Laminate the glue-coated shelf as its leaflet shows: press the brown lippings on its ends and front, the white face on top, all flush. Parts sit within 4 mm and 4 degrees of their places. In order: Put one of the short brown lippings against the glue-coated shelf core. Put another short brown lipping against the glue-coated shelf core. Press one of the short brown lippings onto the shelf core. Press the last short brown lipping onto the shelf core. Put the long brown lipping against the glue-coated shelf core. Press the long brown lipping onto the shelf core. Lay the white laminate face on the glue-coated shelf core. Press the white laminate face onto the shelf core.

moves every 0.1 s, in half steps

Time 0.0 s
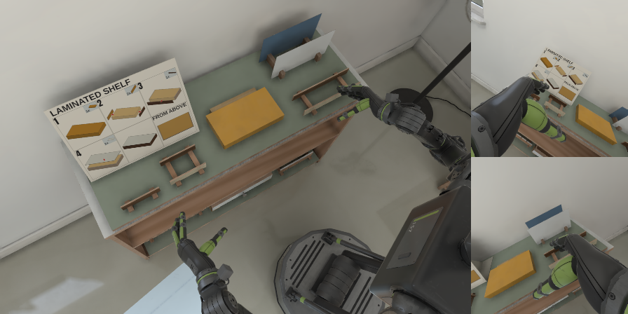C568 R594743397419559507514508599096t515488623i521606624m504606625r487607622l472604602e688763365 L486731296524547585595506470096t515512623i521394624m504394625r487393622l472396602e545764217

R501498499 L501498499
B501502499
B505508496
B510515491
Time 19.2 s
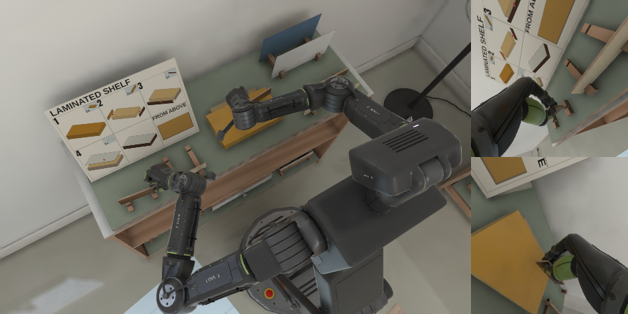C568 R518773411541585534438498579000t516538624i524553626m506555625r490543556l478542551e588727396 L446780338453585476547501412000t513464624i523450625m506447625r490460560l479461554e472744252

R549500494500464500500t502512495i498492496 L551472523500532500500t504487496i500503498m500505497r500499498l500499498
R547500493500464500500 L556488526500536500500
R547500493500464500500 L558498527500538500500
R549500494500464500500e573488532 L558498527500540500500m499505498r500499499l500499498
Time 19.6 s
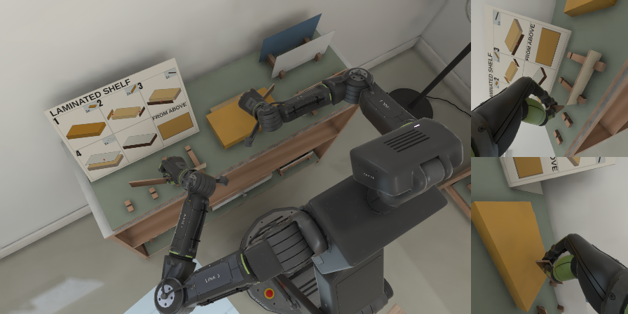C568 R528774410531584544419499559000t515538624i523553626m506555625r490543556l478542551e604727404 L457776344448585489523501403000t514464624i524450625m507446625r490459558l479460553e471742251

R551500495500464500500 L558498527500540500500
R551500495500466500500 L558496527500538500500
R548500496500466500500 L558498527500538500500r499499499l500499500
R548500496500464500500 L557498529500538500500
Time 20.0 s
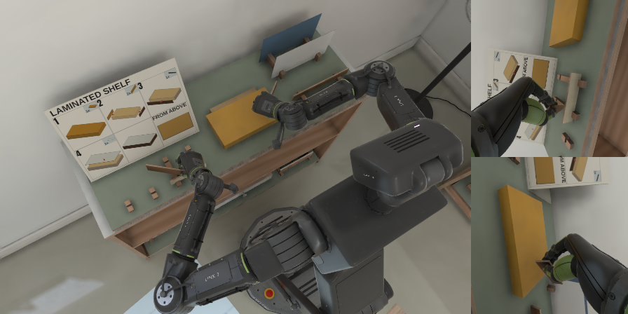C568 R537774409520584550408499539000t515538624i523553625m506555625r490543556l478542551e621725409 L468776350446584502497501400000t514464624i524450625m506446625r490459557l478459551e471742252

R549500494500464500500 L558498527501538498500
R551500495500464500500 L558496527501538498500
R550502497500464500500e583474501 L556496526500540500500
R550502497500464500500e581472496 L555498528500540500500
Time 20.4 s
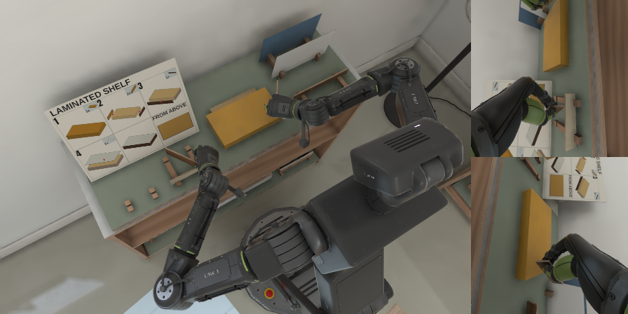C568 R548775408504584554400499509000t515538624i523553625m506555625r490543556l478542551e639721410 L482776357450584520465501406000t514464624i524450625m506446625r490458556l478458551e470742255

R548500496500464500500 L555498528500538500500
R548502496500464500500 L556498526500538500500
R547504498500464500500 L554498527500538500500
R543508498498464499500t503512496m499494497 L552502526499538497500
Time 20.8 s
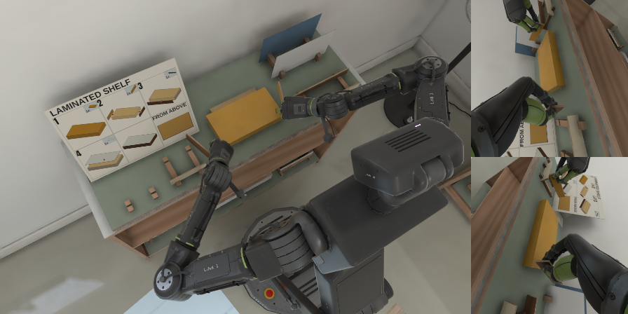C568 R556776407491584554401499485000t515538624i523553625m506555625r490543556l478542551e656716407 L492776363456584531442500418000t514464624i524450625m506446625r490458556l478458551e469744261

R535512501498466499500 L546508525499538497500t505487496i498503498m500506497r500499499
R529518504500466500500 L535516525500538500500
R519524507500470500500 L519524520500534500500
R508526506499474502500 L509528515501528498500
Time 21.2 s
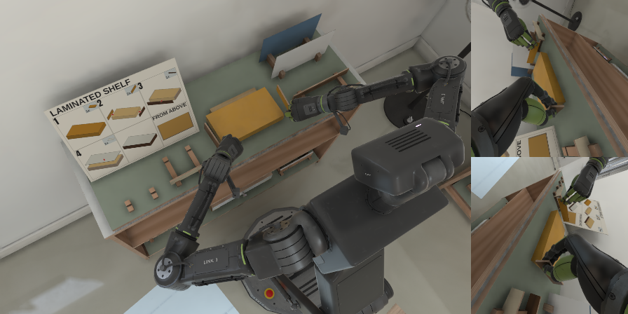C568 R563780408477584549409500458000t515538624i523553625m506554625r490543556l478542551e665711404 L502780370468585542420500440000t514464624i523450625m506447625r490457556l478458551e469745267

R502522505500482500500 L502524510501520498500
R498516504500488500500t502512496i499493497 L498516504500514500500
L497508501
R501500498
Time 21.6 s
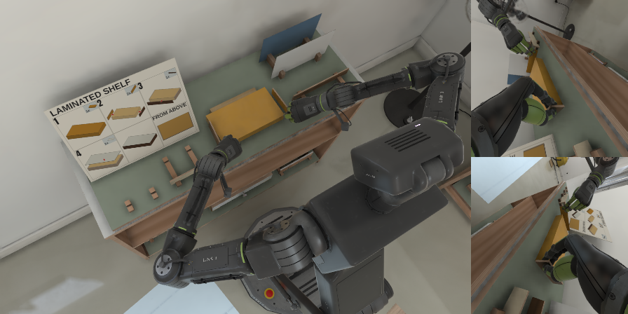C568 R563784409472584546414499449000t515538624i524553625m506554625r490543556l478542551e663709405 L502784372473585546414500449000t514464624i523450625m506447625r490457556l478458551e468744268

hold
hold
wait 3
R502498501
R502496501 L502500496
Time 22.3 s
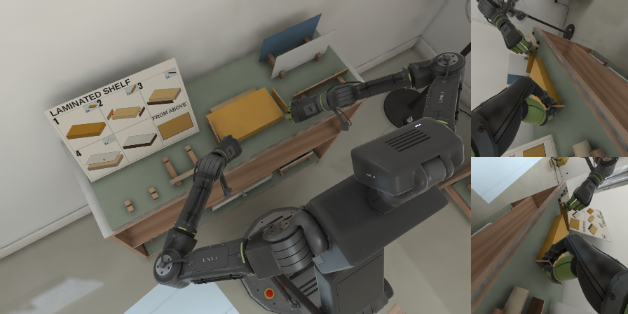C568 R563784409472585546414499449000t515538624i524553625m506554625r490543556l478542551e663709405 L502784372473585546414501449000t514464624i523450625m506447625r490457556l478458551e468744268

hold
L501498498
hold
hold
R499516488501500507500 L507506499508494497500
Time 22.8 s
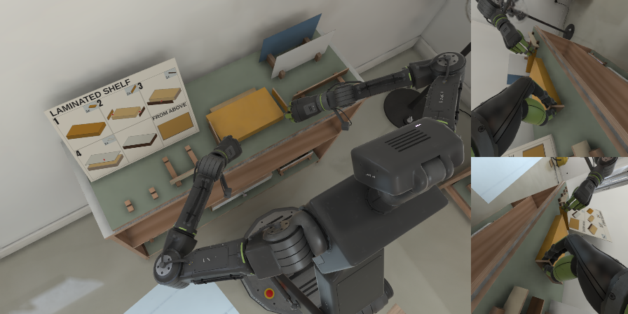C568 R563784409472584546414499449000t515538624i524553625m506554625r490543556l478542551e663708405 L502784372473585546414501448000t514464624i523450625m506447625r490457556l478458551e469744268

R498534481502502514500 L513512500513488495500i500503499m499505498
R499536482501502512500 L516516499514484493500
R500522491 L513514500513486495500
R498510495 L509516500508492497500t504486495i499503498
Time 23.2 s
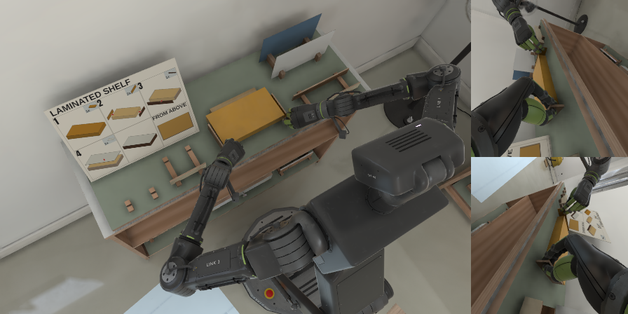C568 R562790406467582547414493450000t515538624i524553625m506554625r490543556l478542551e666719403 L504788372472581551420509441001t515464624i524450626m506447625r490457556l478458551e472749264

L506516501505496498500
hold
hold
L501498498
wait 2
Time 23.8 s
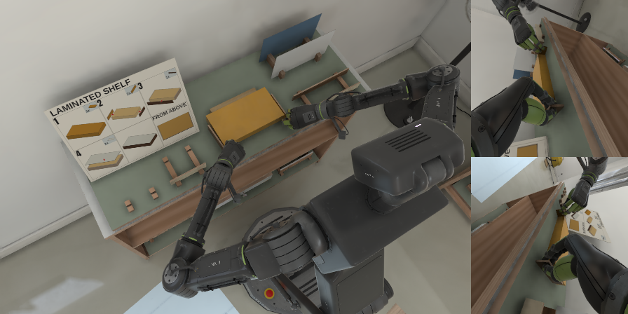C568 R562791406467582547414494450000t515538624i524553625m506554625r490543556l478542551e666719403 L505790372472580552421511440000t515464624i523449626m506447625r490457556l478458551e474751263

Rt501506498i499497499m500497498 Lt502493498i500502499m500502499
Rt499500500i500499500m500499500 Lt501500500i500499500m500501500
Rt500498500i500502500m500502500 Lt500502500i500498501m500498500
Rt500496500i500504500m500504500 Lt500504500i500494501m500495500
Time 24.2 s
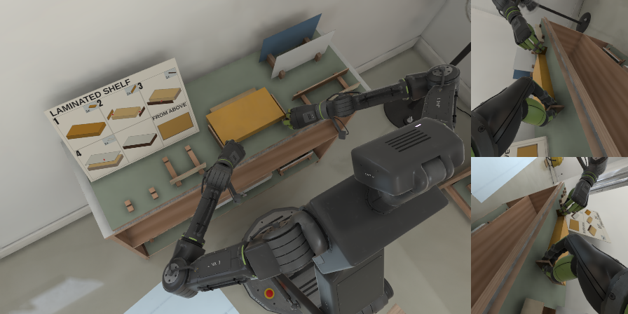C568 R562791406467582547414494450004t515536624i524554626m506555625r490543556l478542551e666719403 L505790372472580552421511440004t514466624i523449626m506446625r490457556l478458551e474751263

Rt500490500i502513500m500512500r500499502l500499501 Lt500509500i500485501m500488500r500501502l500501501
Rt500477500i501524500m500522500r501497503l501497503 Lt501522499i501470498m500479500r500503503l501502505
Ri500523499m500522500r500498506l500499504 Lt501521500i500473498m500477500r500502506l500501503
Ri498515499r500499504l501499503 Lt500513500r500501504l501502505
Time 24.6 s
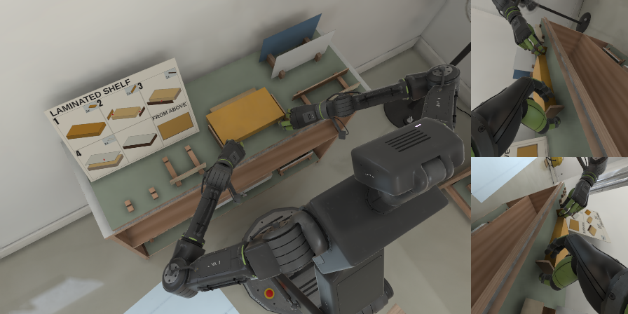C568 R562791406467582547414494450047t515516624i525578625m506578625r490540560l478540554e666719403 L505790372472580552421511440049t515486624i523421625m506423625r490460560l478460555e474751263

Ri498506500r500500503l501499506 Li500494500l501501504
Rr500500502 Lr500500502
Rr500500502 Lr500500502
Rr500500502 Lr500500502l500500502
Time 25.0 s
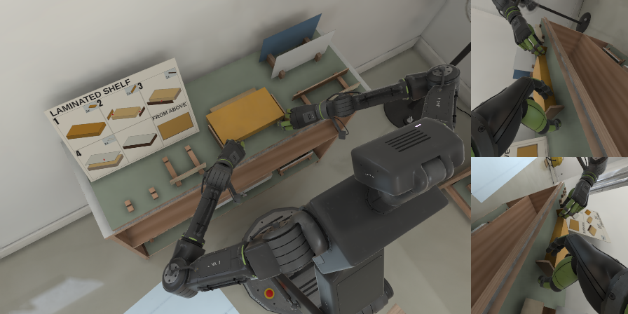C568 R562791406467582547414494450053t515513624i523581625m506581625r490540563l479539559e666719403 L505790372472580552421511440054t515488624i524418625m506419625r490460563l479461558e474751263

R503496493495500506500r500500502 L503496495503502495500r500500502
R508490484488500516500r500500502 L506488487508506484500r500500502
R510488474484500526500 L514486480514508475500r500500502
R505490465481498527500r500500501 L524490476514510474500
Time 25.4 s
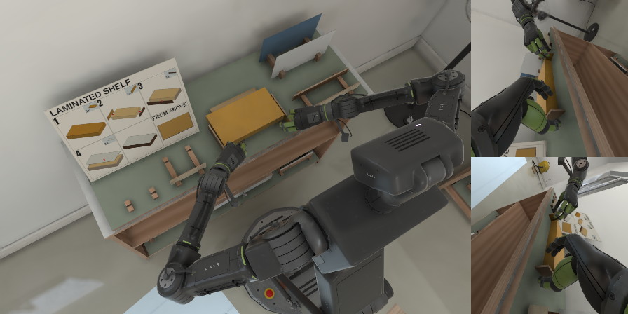C568 R563789402456581539416477451054t515513624i523581626m506581625r490540565l479539559e670722400 L508788370485580558421526445054t515488624i524419625m506419625r490460566l478461560e471746259

R499494464482498525500 L531494481514510474500
R491494472485500524500 L529496494514508475500
R490496480485500522500 L526498501510506478500e501502503
R492496490485500522500 L516498503510506478500
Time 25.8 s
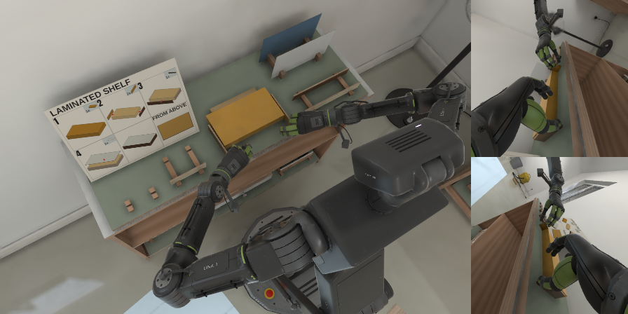C568 R561788396442576529422458454054t515513624i523581626m506581625r490540566l479539559e675729394 L514787369502575566424544452054t515488624i524419625m506419625r490460566l478461560e469742258

R496496500485500522500 L507496503512508479500
R497496507488498516500 L499494506510506483500
R491496514494498508500 L493494515506504492500e515526505
R486498520 L488496521e501510518
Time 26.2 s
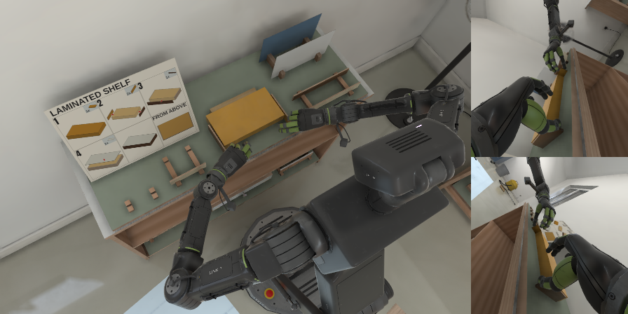C568 R559788398435572523427447457054t515513624i523581626m506581625r490540566l479539559e674731394 L513787371511571570427554458054t515488624i524419625m506419625r490460566l478461560e475751256

R485500522 L486498525500500500500e497506521
R487496523 L487500523e499506522
R487498523 L487498523e499506522
R486498520 L489498519e500506520
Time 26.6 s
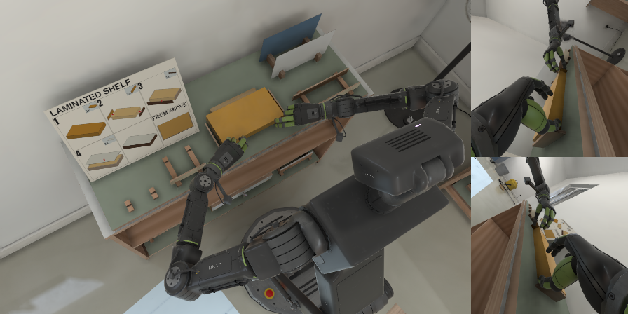C568 R556788403435572523427447457054t515513624i523581626m506581625r490540566l479539559e670730397 L511787376512571569427554457054t515488624i524419625m506419625r490460566l478461560e475752261

R488498512 L491498516e500504515
R490498508 L495498511e499504513
R494498504 L498496508e500502509
R497498501 L498498504e500502504
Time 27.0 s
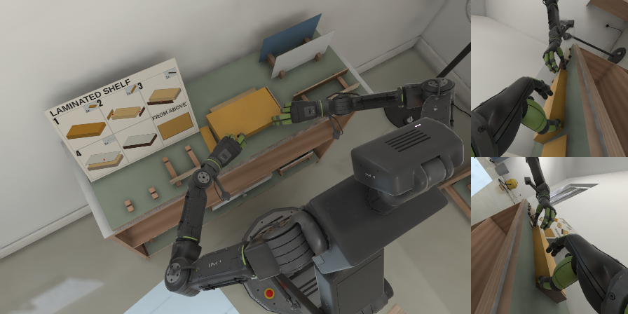C568 R554788405435572523426447457054t515513624i523581626m506581625r490540566l479539559e668730398 L509787379512571569427554457054t515488624i524419625m506419625r490460566l478461560e475753264

Le501500503
R503498497 L501498494
R512496492 L500496485
R523496497 L492496479
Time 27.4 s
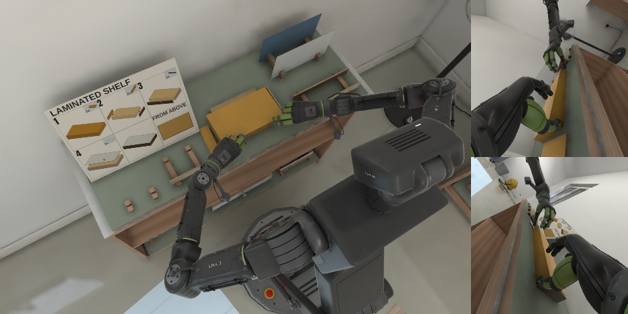C568 R554788405435572523426447457054t515513624i523581626m506581625r490540566l479539559e668730398 L509787378511571569427553457054t515488624i524419625m506419625r490460566l478461560e475752263

R530494512 L476492480
R518494528 L466494497
R493500549 L460502530
R470506561 L459506556e499516555
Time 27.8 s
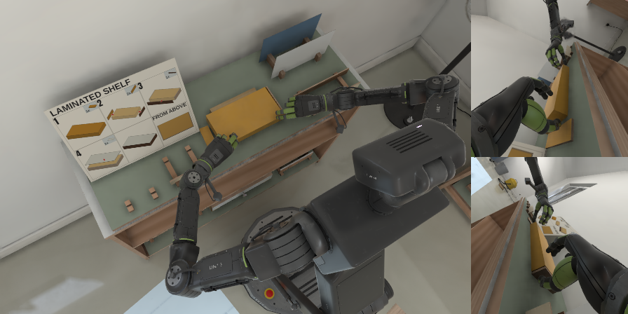C568 R556788412435572523426447457054t515513624i523581626m506581625r490540566l479539559e668727399 L501786380511571570427554458054t515488624i524419625m506419625r490460566l478461560e475753263

R461504566 L462504564e499514564
R464498554 L470498556e500510557
R474494532 L485496537e501506540
R486496511 L496496518e501504522
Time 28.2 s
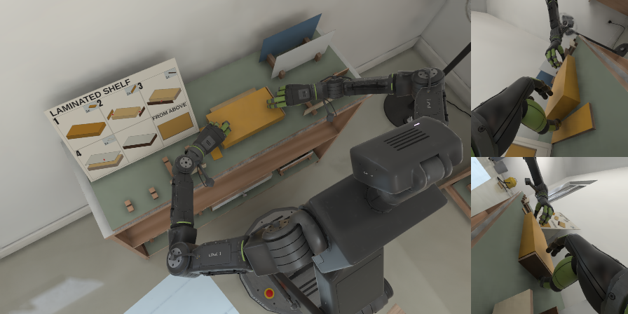C568 R549788423435572523426447457054t515513624i523581626m506581625r490540566l479539559e659726404 L496787391512571569427554458054t515488624i524419625m506419625r490460566l478461560e475755275

R493498501 L501496507e501502512
R496498498 Le502500505
hold
hold
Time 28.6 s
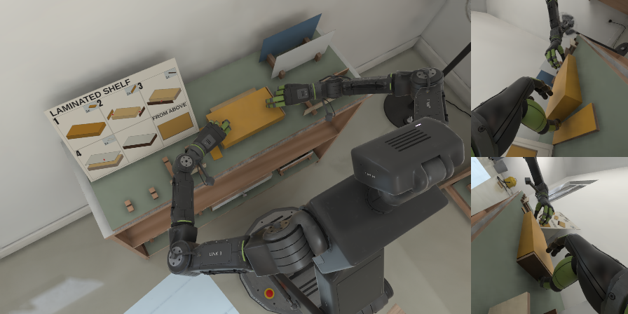C568 R549788423435572523426448457054t515513624i523581626m506581625r490540566l479539559e657726404 L496787392511571570427553458054t515488624i524419625m506419625r490460566l478461560e475755276

hold
hold
L509486471t500511500i500489500m500489500
L519476445501502498500
L530482426
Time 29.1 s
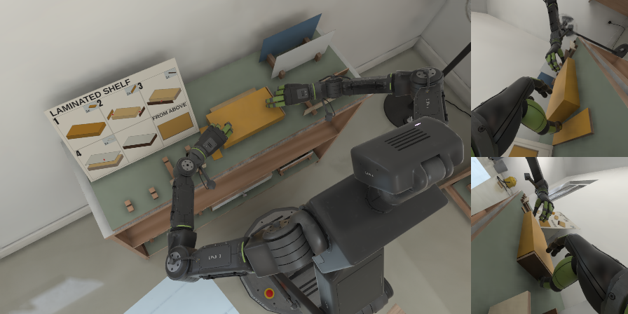C568 R549788423435572523426448457054t515513624i523581626m506581625r490540566l479539559e657726404 L498784386512571570427554458070t515495625i524410626m506411625r490460566l478461560e475753270

L536494422500500500500e496478428
L535502430e498478437
L530506445
L520510465
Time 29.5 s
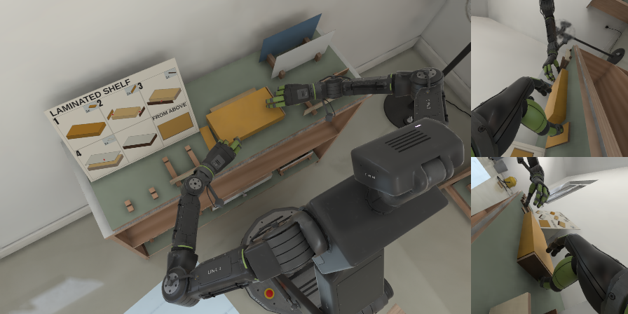C568 R549788423435572523426448457054t515513624i523581626m506581625r490540566l479539559e657726404 L505785372512571570427554458076t515499624i524408625m506408625r490460566l478461560e474749256

L511514481
L505510494
hold
L501498498
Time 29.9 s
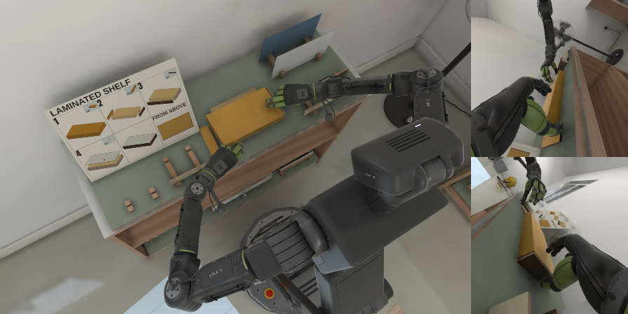C568 R549788423435572523426448457054t515513624i523581626m506581625r490540566l479539559e657726405 L506787369512571570427554458076t515499624i524408625m506408625r490460566l478461560e476750254

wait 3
L501500498
L501502498
L501504498
L500504500
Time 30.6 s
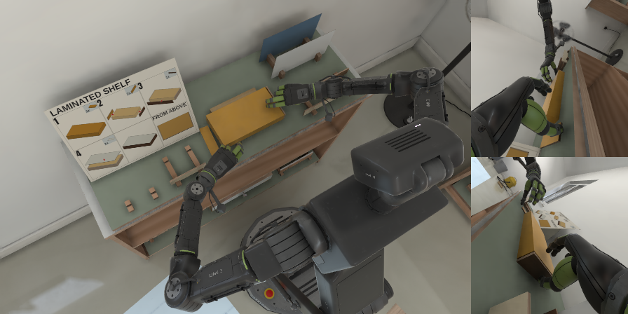C568 R549788423435572523426448457054t515513624i523581626m506581625r490540566l479539559e657726405 L506787369512571569427554458076t515499624i524408625m506408625r490460566l478461560e476750254

L500504500
L501498498
hold
hold
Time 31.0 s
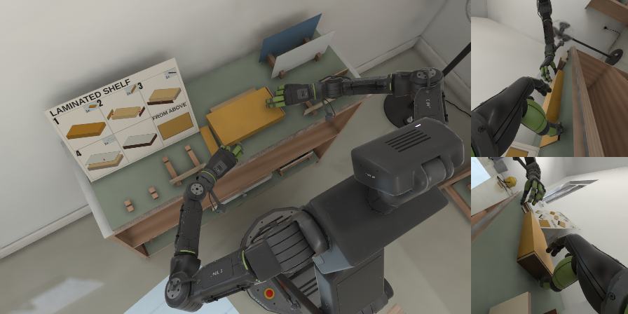C568 R549788423435572523426448457054t515513624i523581626m506581625r490540566l479539559e657726405 L506788369512571569427554458075t515498624i524408625m506408625r490460566l478461560e476751254

hold
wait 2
L499498506500502500500
L497498516
L496498518
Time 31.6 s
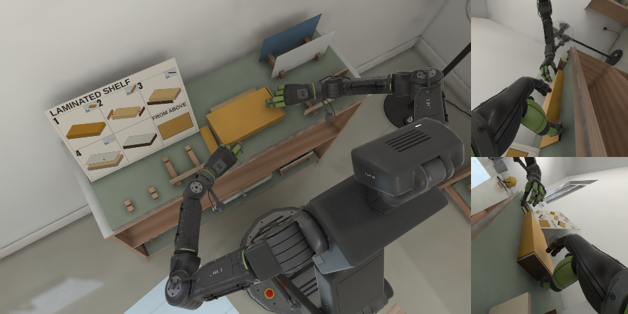C568 R549788423435572523426448457054t515513624i523581626m506581625r490540566l479539559e657726405 L505788371513571569427554458075t515498624i524408625m506408625r490460566l478461560e476751256

L497498516
L499498517
L499498517
L500498515
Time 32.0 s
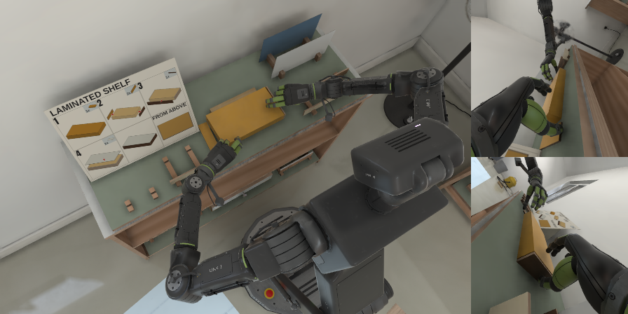C568 R549788423435572523426448457054t515513624i523581626m506581625r490540566l479539559e657726405 L505788375513571569427554458075t515498624i524408625m506408625r490460566l478461560e476753260

L499498513
L499498506
hold
L501498498501500498500
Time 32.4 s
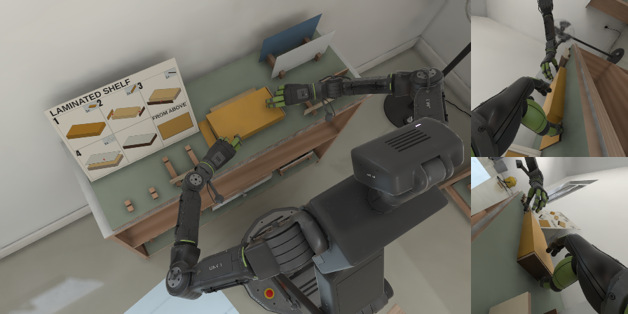C568 R549788423435572523426448457054t515513624i523581626m506581625r490540566l479539559e657726405 L504788377513571569427554458075t515498624i524408625m506408625r490460566l478461560e476753261

hold
L502498501500500500500
hold
L501498498
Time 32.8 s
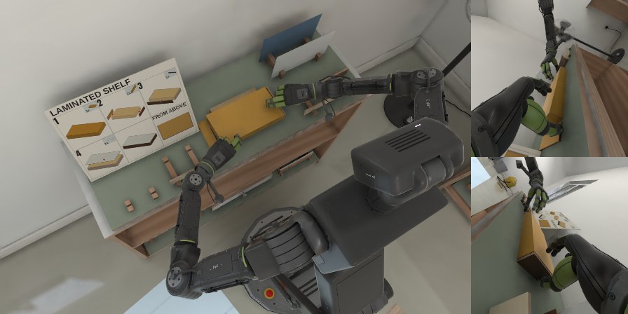C568 R549788423435572523426448457054t515513624i523581626m506581625r490540566l479539559e657726404 L504788377513571569427554458075t515498624i524408625m506408625r490460566l478461560e476753262

L501496498
L494486504
L485472513
L460478534
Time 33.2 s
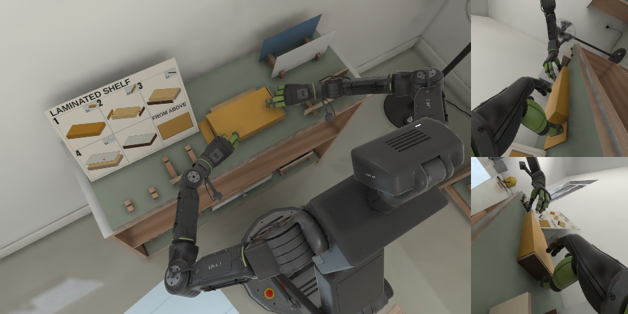C568 R549788423435572523426448457054t515513624i523581626m506581625r490540566l479539559e657726405 L503785378513571569427554458075t515498624i524408625m506408625r490460566l478461560e475752263

L436492557e492504560
L435506554
L446516537
L474516519
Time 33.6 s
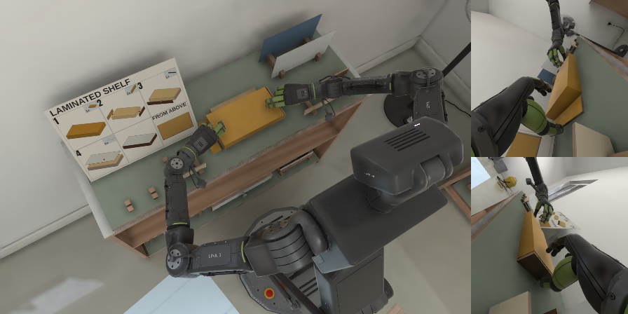C568 R549788423435572523426448457054t515513624i523581626m506581625r490540566l479539559e657726405 L490786389513571569427554458075t515498624i524408625m506408625r490460566l478461560e475754274

L498512508499498502500
L512506503
L514502504
L513500506
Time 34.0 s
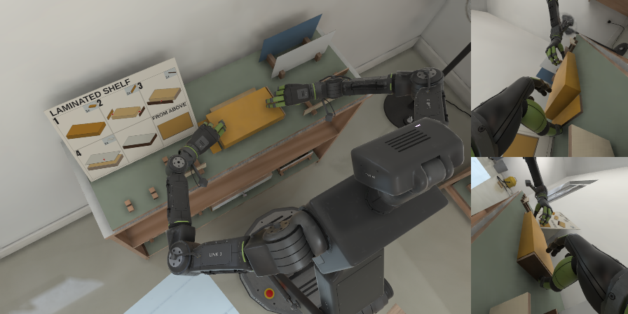C568 R549788423435572523426448457054t515513624i523581626m506581625r490540566l479539559e658726404 L491788391512571569427553458076t513499624i524408625m506408625r490460566l478461560e475755276

L511500505t502500500
hold
Lt503500500
hold
Lt504499500
hold
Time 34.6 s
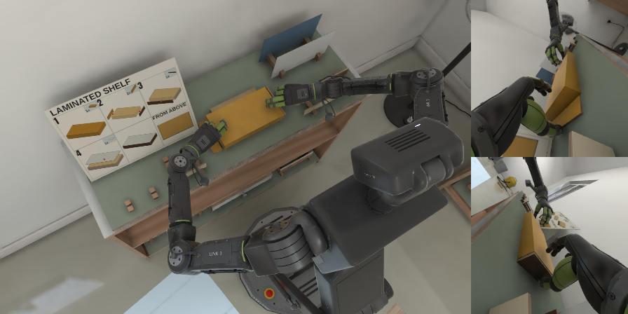C568 R549788423435572523426448457054t515513624i523581626m506581625r490540566l479539559e657726405 L492788391512572569427553458075t514498624i524408625m506408625r490460566l478461560e476756277

Lt504499501
Lt504500501
Lt505500501
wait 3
L493492497498504490500t503499500i500504500m500504500
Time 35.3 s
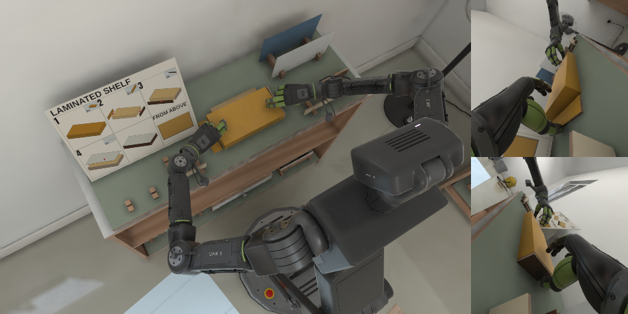C568 R549788423435572523426448457054t515513624i523581626m506581625r490540566l479539559e657726404 L492788391513572569427554458075t514498625i524408625m506408625r490460566l478461560e476755277

L483484494498506481500t501490500i500511500m500511500
L478484494496508476500
L480490495493512472500i500505500m500505500
L481492498492514470500t499498499i500502500m500502500
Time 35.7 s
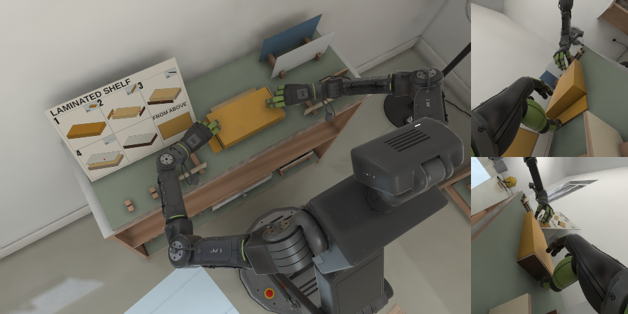C568 R549788423435572523426448457054t515513624i523581626m506581625r490540566l479539559e657726404 L488786390531570564435565460056t515489625i524418625m506418625r490460566l478461560e476756281

L481494498491514467500i500502500m500501500
L484498497491514467500t500490499i500507500m500507499r500500498l501500498
L487500499492512470500t500495500i500503500m500503500r500500499l501500500
L491502500492510474500t500501500i500498500m500499500r500500501
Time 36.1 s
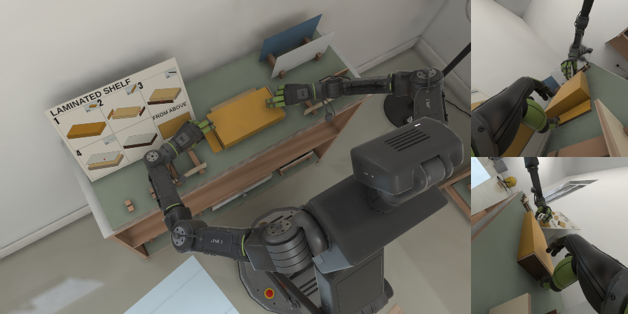C568 R549788423435572523426448457054t515513624i523581626m506581625r490540566l479539559e658726404 L485785390551565556446575462045t515483624i524423625m506422625r490460565l479461559e477756291

L494502499494510480500i500496500l500500501
L496502498495508487500r500500501
L498500499497504492500
L501500498
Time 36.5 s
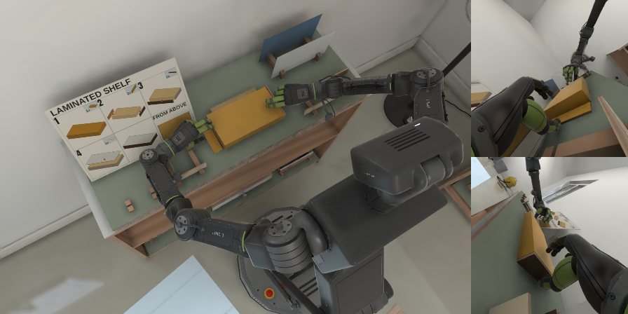C568 R549788423435572523426448457054t515513624i523581626m506581625r490540566l479539559e658726404 L484786390562560551453580462053t515488624i524419625m506419625r490460566l479461560e479754299

hold
L502498496500500500500
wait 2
L502502501
L504506502
